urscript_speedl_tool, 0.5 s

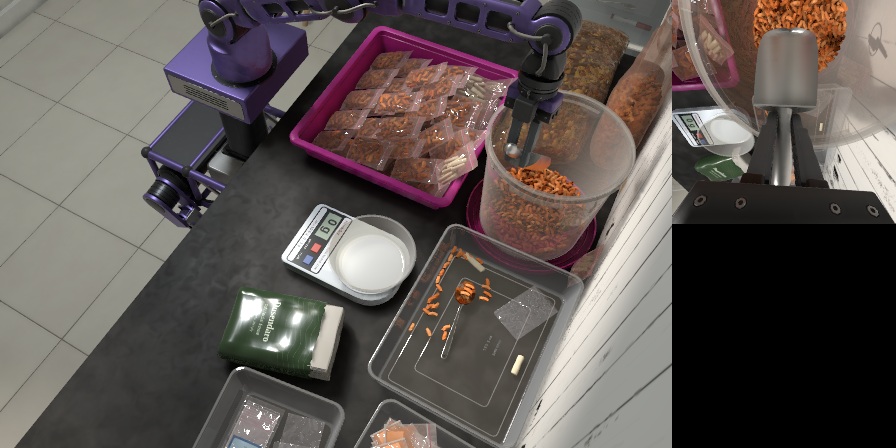R 273 853 678, -7 97 -22, 78 -8 -62, 16. Camera 1114, -5 84 54, 100 6 0

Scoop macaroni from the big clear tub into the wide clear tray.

speedl(in_tool([0.018, 0.032, 0.096, -0.05, -0.49, -0.32]), a=5)
rq_move(255)
